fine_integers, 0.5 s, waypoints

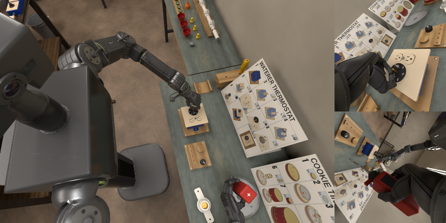R 494 -229 292, 79 56 -26, -58 82 0, 35, tips 20 11 104, 17 61 106, 2 58 106, -10 56 102, -24 83 88. L 457 178 102, 2 -9 -100, -81 58 -7, 0, tips 14 -29 91, 16 -45 92, 6 -37 57, -8 -35 51, -17 -33 47. Base. Camera 286 -184 953, 3 40 -92, 98 -20 -6
49440,-22873,29151,-5577,17668,4329,3547,1985,1135,10423,1695,6078,10613,240,5807,10595,-1012,5581,10185,-2425,8297,8822,45743,17792,10174,14196,-27734,1375,0,1426,-2880,9050,1589,-4471,9245,558,-3655,5743,-800,-3477,5059,-1721,-3287,4726,0,0,0

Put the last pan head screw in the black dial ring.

49409,-22882,29214,-5584,17671,4320,2052,1536,3797,9772,1690,4879,10350,317,4807,10271,-1056,5198,10114,-2417,8300,8820,45724,17848,9947,14199,-27738,1379,0,1467,-3186,8911,1638,-4174,9080,554,-3657,5693,-806,-3431,5071,-1722,-3287,4716,2,10,-2
